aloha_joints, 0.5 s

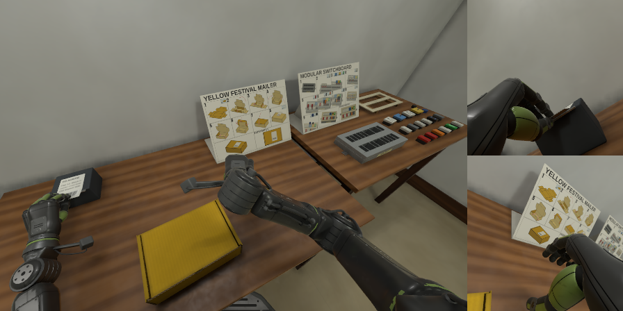R joints 44 9 -60 125 -3 -114 61, 426 3 161, 26 1 -97, 97 -2 26, 70, tips 15 4 124, 21 89 125, 4 89 126, -13 90 122, -27 88 109. L joints -18 12 41 104 116 -11 -94, 399 552 84, 79 36 -50, -46 -20 -87, 0, tips 14 -43 124, 20 -53 125, 1 -54 125, -13 -52 122, -27 -50 109. Torso joints 395. Base. Head 0 45. Camera 102 1 586, 71 0 -71, 0 -100 0
[-0.323, 0.210, 0.717, 1.808, 2.019, -0.192, -1.637, 0.00, 0.014, -0.043, 0.124, 0.020, -0.053, 0.125, 0.001, -0.054, 0.125, -0.013, -0.052, 0.122, -0.027, -0.050, 0.109, 0.765, 0.153, -1.051, 2.185, -0.054, -1.986, 1.056, 0.73, 0.015, 0.004, 0.124, 0.021, 0.089, 0.125, 0.004, 0.089, 0.126, -0.013, 0.090, 0.122, -0.027, 0.088, 0.109, 0.395, 0.000, 0.000, 0.000, -0.001, 0.785]

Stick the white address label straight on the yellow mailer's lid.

[-0.404, 0.331, 0.645, 1.856, 2.018, -0.039, -1.519, 0.00, 0.021, -0.081, 0.100, 0.019, -0.031, 0.113, 0.005, -0.038, 0.116, -0.011, -0.045, 0.119, -0.027, -0.051, 0.109, 0.766, 0.152, -1.051, 2.185, -0.054, -1.987, 1.056, 0.73, 0.015, 0.005, 0.124, 0.021, 0.089, 0.125, 0.004, 0.089, 0.125, -0.013, 0.090, 0.122, -0.028, 0.091, 0.108, 0.395, 0.000, 0.000, 0.000, -0.001, 0.785]
